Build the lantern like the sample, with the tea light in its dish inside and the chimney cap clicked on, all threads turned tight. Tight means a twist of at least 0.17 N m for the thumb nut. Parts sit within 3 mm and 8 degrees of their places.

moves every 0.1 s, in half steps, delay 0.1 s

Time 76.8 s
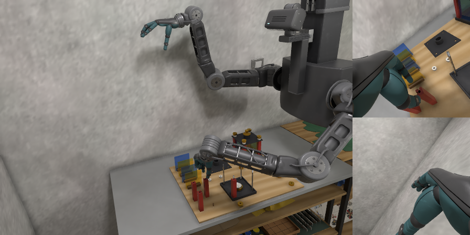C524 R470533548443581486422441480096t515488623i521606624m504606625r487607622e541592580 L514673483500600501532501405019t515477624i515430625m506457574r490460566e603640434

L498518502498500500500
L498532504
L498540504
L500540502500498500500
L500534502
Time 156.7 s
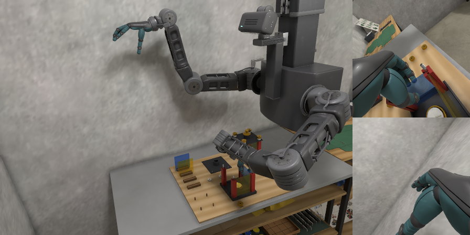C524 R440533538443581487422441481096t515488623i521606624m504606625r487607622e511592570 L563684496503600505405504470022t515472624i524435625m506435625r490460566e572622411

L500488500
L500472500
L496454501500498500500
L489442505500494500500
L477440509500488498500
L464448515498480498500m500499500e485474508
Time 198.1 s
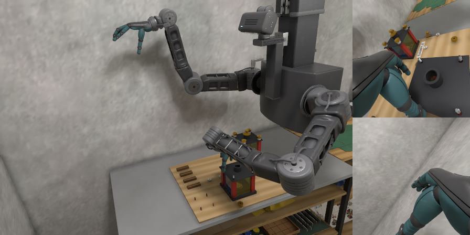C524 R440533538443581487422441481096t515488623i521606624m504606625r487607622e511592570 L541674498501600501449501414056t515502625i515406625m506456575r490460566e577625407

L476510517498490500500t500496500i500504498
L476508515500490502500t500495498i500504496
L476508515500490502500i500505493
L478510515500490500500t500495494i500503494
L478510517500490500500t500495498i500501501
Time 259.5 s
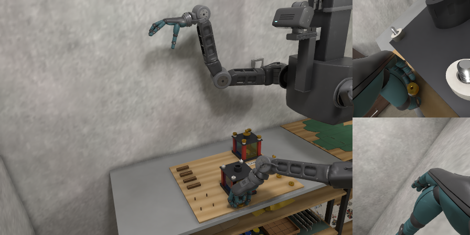C524 R479533551443581487421441481096t515488623i521606624m504606625r487607622e550592583 L549703465500600500600500507038t515480624i523427625m506427625r490460566e638630407

Lt500495500i500505500m500505500
hold
Li500505500m500505500
Lt500496500i500505500m500505500
Lt500496500i500505500m500505500
Lt500496500i500505500m500505500
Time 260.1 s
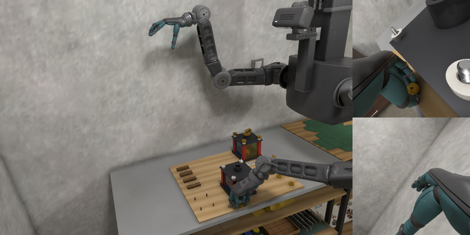C524 R479533551443581487421441481096t515488623i521606624m504606625r487607622e550592583 L549703465500600500600500507026t515474624i523434625m506434625r490460566e638630407

Lt500496500i500505500m500505500
Lt500495500i500505500m500505500
Lt499500500i500503500m500499500
L500502500t500493498i500503499m500503498
Lt501486496i499505498m500506497r500500497
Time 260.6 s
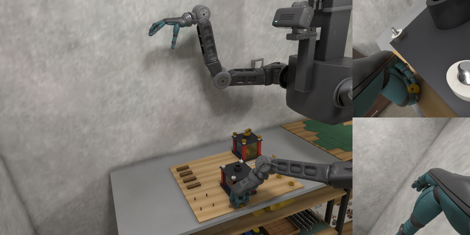C524 R479533551443581487421441481096t515488623i521606624m504606625r487607622e550592583 L549703465500600500600500507020t515473625i524439626m506437626r490460566e638630407

Lt502481494i499507497m500509496
Lr500500497
Li498509497r500500497
Lm499509497
Lt502483495r500500497
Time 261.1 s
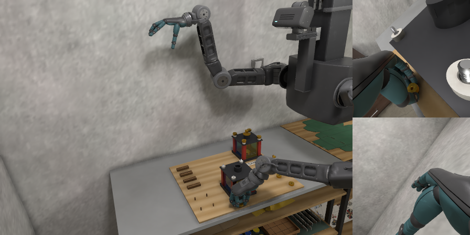C524 R479533551443581487421441481096t515488623i521606624m504606625r487607622e550592583 L549703465500600500600500507017t515470624i524439625m507438625r490460561e638630407

hold
L500494500r500499497
L500484500
L498466500e497482494
L498448500t503483495r500499498e497474490
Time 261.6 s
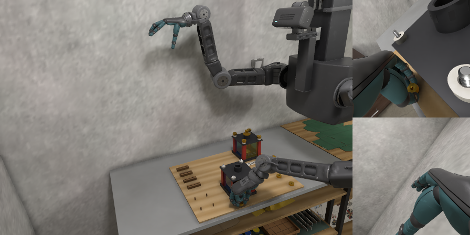C524 R479533551443581487421441481096t515488623i521606624m504606625r487607622e550592583 L549701465500600500600500507017t515470624i523439625m506438625r490459558e638629406

L500428500500498500500e500470488
L500412498500496500500e500464486
L500404502500492500500
L497404506500486498500
L494414515500482498500
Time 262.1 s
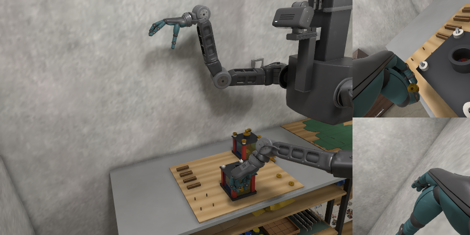C524 R479533551443581487421441481096t515488623i521606624m504606625r487607622e550592583 L549680465500600500599500511017t516471624i523439625m506439625r490458556e638621403

L488430529500478500500
L485454538500476500500
L484476544500480500500e445500533
L485492538500486500500
L491502525498490500500
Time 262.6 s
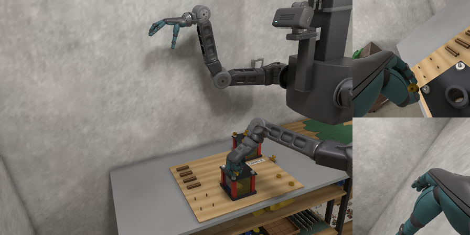C524 R479533551443581487421441481096t515488623i521606624m504606625r487607622e550592583 L546667474500600500596500529017t516471624i523439625m506439625r490458556e628619408

L494506513
L497504506500498500500t501483495r500499500
L500502500
hold
hold
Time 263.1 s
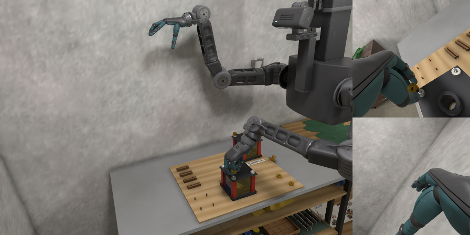C524 R479533551443581487421441481096t515488623i521606624m504606625r487607622e550592583 L545668476500600500594500533017t515471624i523439625m506439625r490457556e624620411

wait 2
L498500500
L498502502
L498504504
L498510502
L498516500
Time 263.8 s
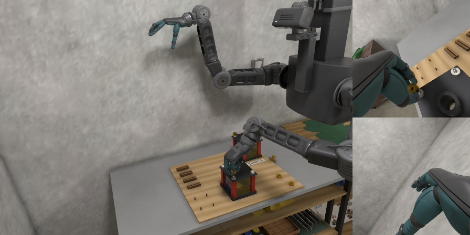C524 R479533551443581487421441481096t515488623i521606624m504606625r487607622e550592583 L544668477500600500595500533017t515471624i523439625m506439625r490457556e623620411

L500518500
L500518502
L500512502
L500508500
hold
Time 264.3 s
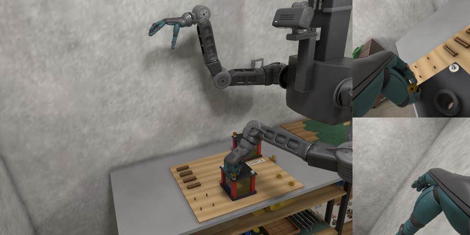C524 R479533551443581487421441481096t515488623i521606624m504606625r487607622e550592583 L544672477500600500595500533017t515471624i523439625m506439625r490457556e624622412

hold
L502502500500542500500
L502502500500582500500e544470459
L504502499500598500500
L502502498500594500500e528460471
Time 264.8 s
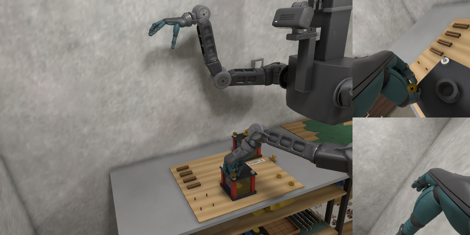C524 R479533551443581487421441481096t515488623i521606624m504606625r487607622e550592583 L544673477500600500600500496017t516471624i523439625m506439625r490457556e628619408

L502502498502588500500t500483495
L500502498502582500500
L500502498500578500500
L500502498500578500500
L498502498500578500500
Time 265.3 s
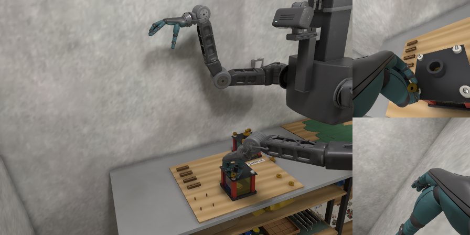C524 R479533551443581487421441481096t515488623i521606624m504606625r487607622e550592583 L545673477500600500570500429017t516470624i523439625m506439625r490457556e631612404

L498502498500582500500
L498502498500592500500
L496502498500600498500e439512551
L496502498500604500500
L496502498500606500500
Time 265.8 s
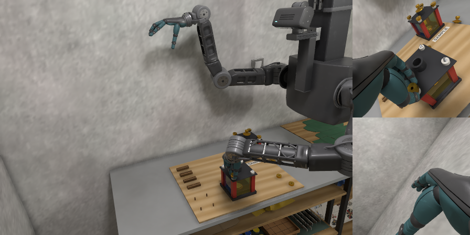C524 R479533551443581487421441481096t515488623i521606624m504606625r487607622e550592583 L545673477500600500497500400017t516470624i523438625m506439625r490457556e621616412

L496502499498606500500e427492577
L496502499498606500500t499484495e427476581
L496502499498604500500
L496502499498604500500
L496502501498606500500e458480573
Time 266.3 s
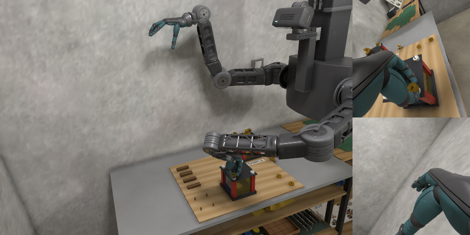C524 R479533551443581487421441481096t515488623i521606624m504606625r487607622e550592583 L545673477500600500417500444017t516470624i524438625m506438625r490457556e603613431

L498502502500606500500
L498502502500606500500e472460549
L498502502498590500500
L498502502498550500500
L498502502500516500500
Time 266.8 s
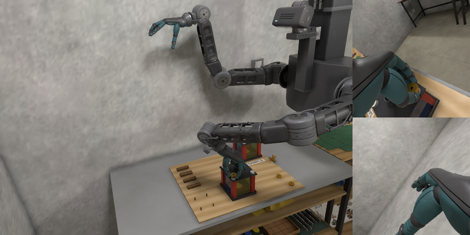C524 R479533551443581487421441481096t515488623i521606624m504606625r487607622e550592583 L544673477500600500403500526017t515470624i524438625m506438625r490457556e595606444

hold
L498502502500502502500
hold
hold
L498502502500498500500t500491498i499506498m500505498
L498502502500496500500t500498500i500501500m500501500
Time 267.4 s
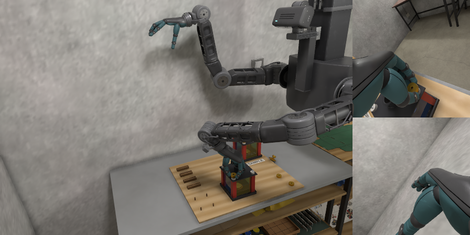C524 R479533551443581487421441481096t515488623i521606624m504606625r487607622e550592583 L544673476500600500404500529017t515470624i524438625m506438625r490457556e595606444

Lt500502500i500498500m500498500
L498502502500490502500t500504500i500496500m500497500
L498502502500456502500t500507500i500492500m500493500r500501502
L498500502500418500500i500492499m500493499r500501505e511510477
L498500498500398500500t500503500r500503506
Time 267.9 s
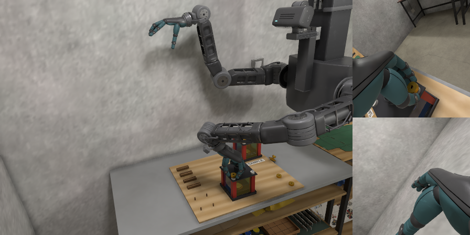C524 R479533551443581487421441481096t515488623i521606624m504606625r487607622e550592583 L544673477500600500401500515025t515474624i524433626m506434626r490457556e595607444

L498498498500394500500i500499500m501499500r500502506
L502500498502394500500r500501505e542516427
L502500498502394500500r500500504
L500500498502394500500i500501500e561506415
L500500498502394500500
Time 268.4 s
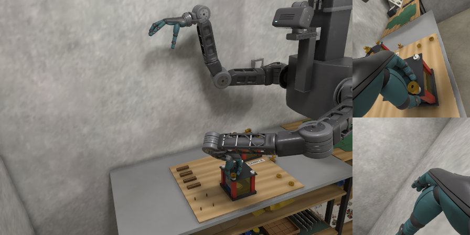C524 R479532551443581487422441481096t515488623i521606624m504606625r487607622e550592583 L544673477500600499430500428033t515477624i524429625m507430625r490460565e604611429

L502500500502394500500
L502500500500394502500e576490425
L502500500500396502500
L502498500502400502500e553450450
L502498502502414500500e535426466
